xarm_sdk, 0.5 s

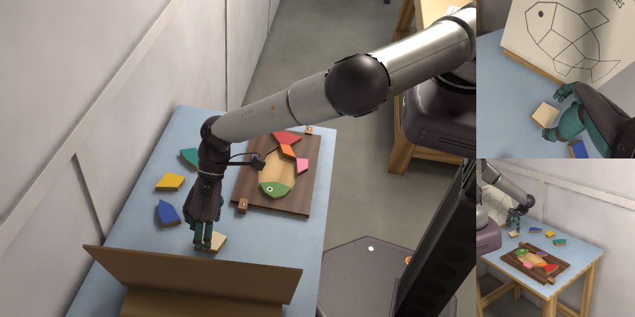R 488 377 54, -1 0 -100, -10 100 0, 68, tips 15 6 125, 23 88 125, 6 88 125, -10 40 66, -22 39 59. Base. Camera 204 923 909, 26 -66 -71, -92 -38 1
arm.set_servo_cartesian([487.7, 376.8, 53.7, 180.0, -0.3, -174.5])
arm.set_gripper_position(599)
arm.move_thumb(15.2, 5.7, 124.8)
arm.move_index(23.3, 88.2, 125.3)
arm.move_middle(6.1, 88.4, 125.4)
arm.move_ring(-9.9, 40.0, 65.7)
arm.move_little(-21.7, 39.2, 59.0)
base.move(0.0, 0.0, 0.0)

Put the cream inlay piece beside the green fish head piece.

arm.set_servo_cartesian([487.6, 377.7, 50.0, 179.9, 0.0, -174.9])
arm.set_gripper_position(603)
arm.move_thumb(15.3, 5.8, 124.8)
arm.move_index(23.2, 88.3, 125.3)
arm.move_middle(6.1, 88.6, 125.4)
arm.move_ring(-10.0, 39.9, 65.7)
arm.move_little(-21.4, 39.3, 59.1)
base.move(0.0, -0.2, 0.0)
